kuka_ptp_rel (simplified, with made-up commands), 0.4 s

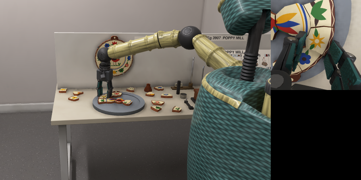R joints 111 5 48 61 -50 -70 -86, 933 36 45, 0 0 -100, 80 60 0, 47. Torso joints 488. Base. Camera -505 822 711, 76 -53 -36, -56 -83 4

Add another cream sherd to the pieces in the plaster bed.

PTP_REL {A1 -0.06, A2 -0.01, A3 -0.04, A4 0.00, A5 -0.01, A6 0.07, A7 0.01}
GRIP(56.8)
